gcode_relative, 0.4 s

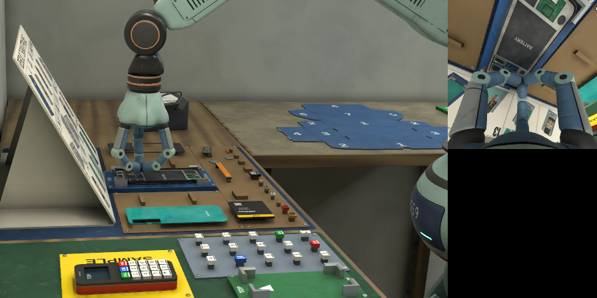R 594 -32 32, 1 -1 -100, -12 99 -1, 5, tips 0 -10 132, 9 6 132, -10 5 132. Base. Camera 622 1274 435, -13 -96 -26, -99 12 6

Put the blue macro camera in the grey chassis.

G91 G1 X-0.4 Y-0.6 Z-7.1 A0.0 B0.0 C0.0 S3.1
